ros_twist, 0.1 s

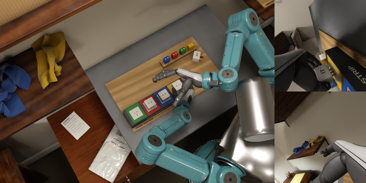R 423 126 1326, 35 89 -30, 93 -36 1, 96, tips 15 -12 123, 21 106 124, 4 106 125. L 453 -69 938, 79 -37 -48, 42 91 -1, 38, tips 15 -20 124, 21 -73 125, 4 -73 125. Base. Camera 214 528 2421, 25 -29 -92, -83 -56 -4

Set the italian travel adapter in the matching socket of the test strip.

right_twist: {linear: {x: 0.000, y: 0.000, z: 0.000}, angular: {x: 0.00, y: 0.00, z: 0.00}}
right_gripper: {position: 0.096}
right_thumb: {thumb_x: 0.000, thumb_y: 0.000, thumb_z: 0.000}
right_index: {index_x: 0.000, index_y: 0.000, index_z: 0.000}
right_middle: {middle_x: 0.000, middle_y: 0.000, middle_z: 0.000}
left_twist: {linear: {x: 0.000, y: 0.000, z: 0.000}, angular: {x: 0.00, y: 0.00, z: 0.00}}
left_gripper: {position: 0.024}
left_thumb: {thumb_x: 0.000, thumb_y: 0.000, thumb_z: 0.000}
left_index: {index_x: 0.000, index_y: 0.000, index_z: 0.000}
left_middle: {middle_x: 0.000, middle_y: 0.000, middle_z: 0.000}
cmd_vel: {linear: {x: 0.000, y: 0.000}, angular: {z: 0.00}}
